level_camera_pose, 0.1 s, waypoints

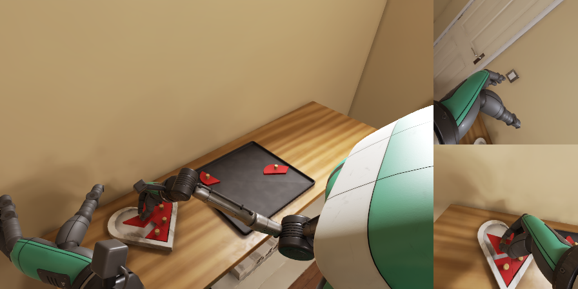R -199 663 551, -39 90 -19, -46 -1 89, 2, tips 15 34 125, 16 58 126, 7 44 65, -10 41 58, -22 41 53. L -223 309 281, -29 -3 96, 96 4 29, 96, tips 15 12 123, 21 -106 124, 4 -106 125, -13 -107 122, -28 -104 102. Base. Camera 748, 2 60 80, 100 -3 0
R450666388461590481454499589002t500500500i500500500m500500500r500500500l500500500 L444577320471497596596504529096t500500500i500500500m500500500r500500500l500500500 B500500500

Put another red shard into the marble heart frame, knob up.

R448671386461590479452500588001t500508498i501492498r501500500l501499501
